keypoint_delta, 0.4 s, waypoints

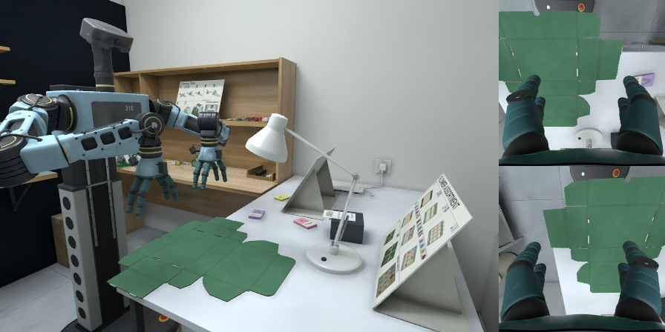R -269 266 736, 0 100 -1, 50 0 87, 112, tips 19 -66 131, 19 66 131, -19 66 131, -19 -66 131. L -141 266 961, 0 100 0, 49 0 87, 112, tips 19 66 131, 19 -66 131, -19 -66 131, -19 66 131. Base. Camera 1212, 0 21 98, 100 -1 0

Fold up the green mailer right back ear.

R506521468526514545505484510t500512500i500488500m500488500r500512500 L475556480499501501501500500t500500500 B500500500
